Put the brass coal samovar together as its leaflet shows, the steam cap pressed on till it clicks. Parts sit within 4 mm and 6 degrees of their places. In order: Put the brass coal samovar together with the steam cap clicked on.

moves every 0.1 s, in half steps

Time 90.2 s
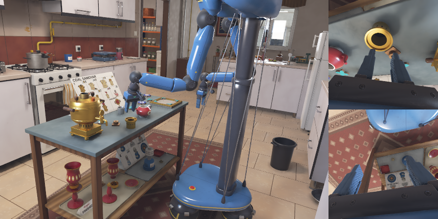C517 R580635714496600503448500414094e653559689 L454618608482594527418500443035e540569608

L513554523502516502500
L506530511
hold
hold
hold
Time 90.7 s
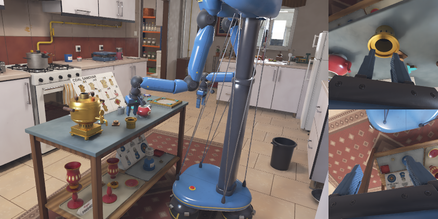C517 R580635714496600503448500414094e653559689 L456623610482594529415500447035e542570609

hold
L496502499
hold
hold
L498504500
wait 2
L498504502500500498540
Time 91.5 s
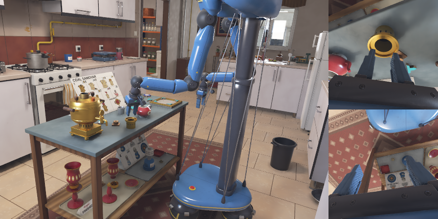C517 R580635714496600503448500414094e653559689 L456623610482594529415500447035e542570609

L498504502500500498540
L496504501500500500540
L498504500500500500540
L498504500500500500540
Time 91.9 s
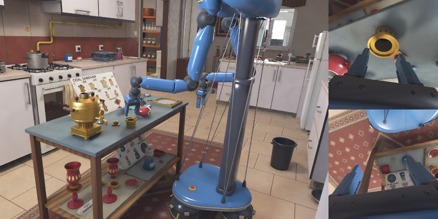C517 R580635714496600503448500414094e653559689 L456623610483594529415501447065e542570609

L498504502500500500529
hold
hold
L498512502
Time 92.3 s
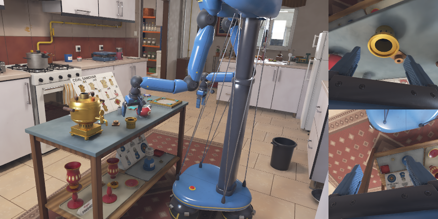C517 R580635714496600503448500414094e653559689 L456623610483594529415501447094e542570609

L497536505
L496552509
L494552509
L495542505
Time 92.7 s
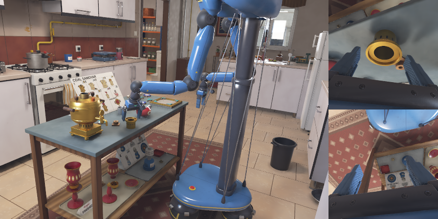C517 R580635714496600503448500414094e653559689 L456631611483594529415501447094e541570609

hold
L498508502
hold
L498504502500502500500
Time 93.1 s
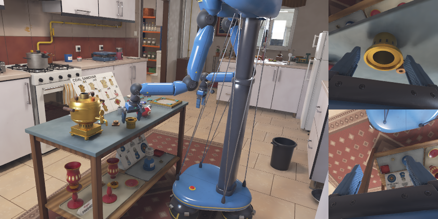C517 R580635714496600503448500414094e653559689 L455634611483594529415500447094e541570609

hold
hold
L498504500500500500471
hold
hold
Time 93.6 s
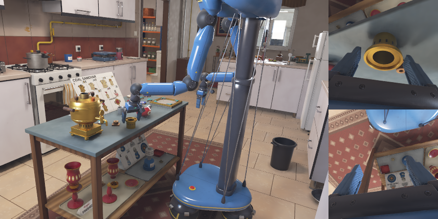C517 R580635714496600503448500414094e653559689 L455634611483594529415500448084e541570609

L498504502
hold
hold
L496496501500498500500
L494476499500496500500
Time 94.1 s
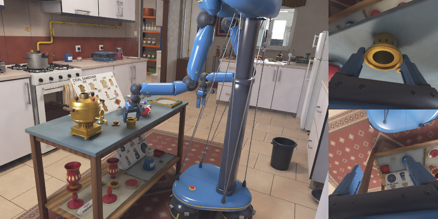C517 R580635714496600503448500414094e653559689 L455634611482594529415500447075e541570609

L489454494500490500500
L475432482500482500500
L461420471500476500500
L456418466500474498500
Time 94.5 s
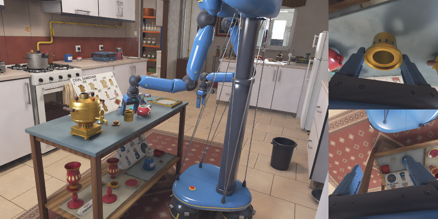C517 R580635714496600503448500414094e653559689 L451619608479594527422500437075e539569608

L455416463500472498500
L457416462500472500500
L460414460500472502500
L460414460502472502500
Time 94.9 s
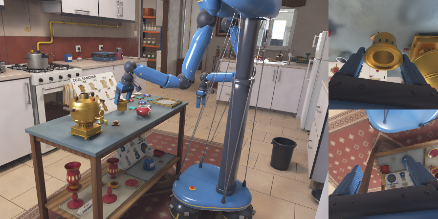C517 R580635714496600503448500414094e653559689 L442599599473594522438500422075e529567605

L458416460502474502500
L452418457502474502500
L442424457502476502500
L431436458502480502500
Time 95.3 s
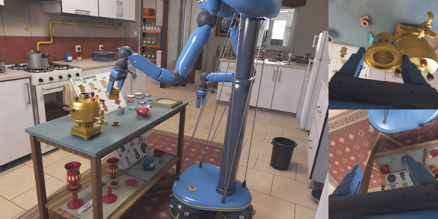C517 R580635714496600503448500414094e653559689 L431580589468593517454500411075e517561601

L421446458502482502500
L413458458500486502500
L408468461500488500500
L403478465500490500500
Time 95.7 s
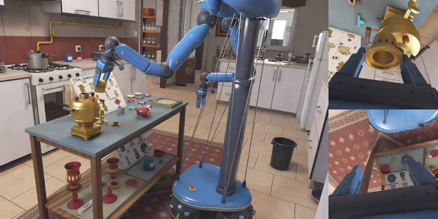C517 R580635714496600503448500414094e653559689 L413570580466593514465501406075e500550595

L408488470498494500500
L423504477497496497500
L444512484497498495500
L471510494
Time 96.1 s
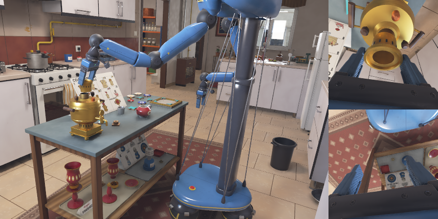C517 R580635714496600503448500414094e653559689 L397570575468594512468501405075e487536591

L490504500
hold
L496502501
L494506501
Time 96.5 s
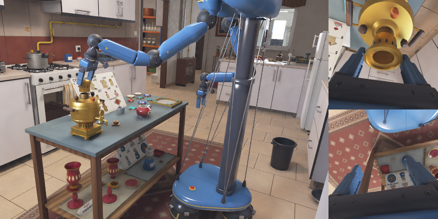C517 R580635714496600503448500414094e653559689 L396570575468594511468501405075e486535591

L493510503
L493512503
L493512503
L494512501
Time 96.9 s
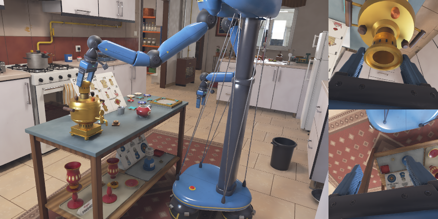C517 R580635714496600503448500414094e653559689 L396571575468594511468501405075e486536592

L496514501
L496514501
L496514501
L494512499500500502500
